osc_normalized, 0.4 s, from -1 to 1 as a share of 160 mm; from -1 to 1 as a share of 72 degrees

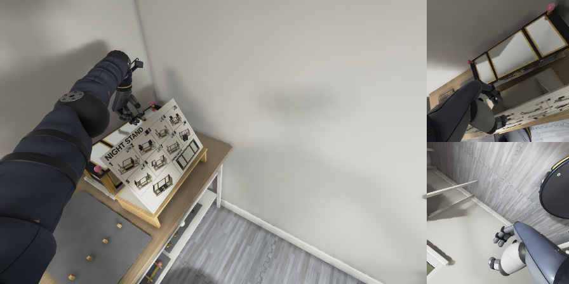R 57 -383 138, 90 -44 4, -2 -13 -99, 30, tips 15 24 125, 24 69 125, 6 69 126, -10 40 66, -21 39 60. L 659 450 376, -12 -51 -85, -3 -86 52, 30, tips 15 -24 124, 24 -69 125, 7 -69 125, -10 -40 66, -21 -39 60. Base. Head 13 44. Camera 130 20 840, 70 17 -69, 23 -97 0

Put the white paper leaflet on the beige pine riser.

[0.000, 0.000, 0.000, 0.000, 0.000, 0.000, 0.36, 0.000, 0.000, 0.000, 0.000, 0.000, 0.000, 0.000, 0.000, 0.000, 0.000, 0.000, 0.000, 0.000, 0.000, 0.000, -0.095, -0.035, 0.170, 0.000, 0.000, 0.000, 0.38, 0.000, 0.000, 0.000, 0.000, 0.000, 0.000, 0.000, 0.000, 0.000, 0.000, 0.000, 0.000, 0.000, 0.000, 0.000, 0.000, 0.000, 0.000, 0.000, 0.000]
